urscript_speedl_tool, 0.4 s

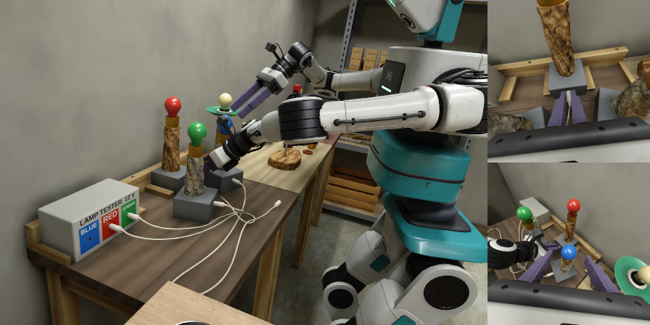R 5 220 1046, -68 71 -19, -28 0 96, 82. L -116 426 954, -66 70 28, 39 0 92, 12. Base. Camera 1239, 4 35 94, 99 -10 0

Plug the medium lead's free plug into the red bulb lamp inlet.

speedl(in_tool([0.000, 0.000, 0.000, 0.00, 0.00, 0.00]), a=5) # right
rq_move(93) # right
speedl(in_tool([0.000, 0.000, 0.000, -0.01, -0.01, 0.00]), a=5) # left
rq_move(203) # left
set_base([0.000, 0.000, 0.000])
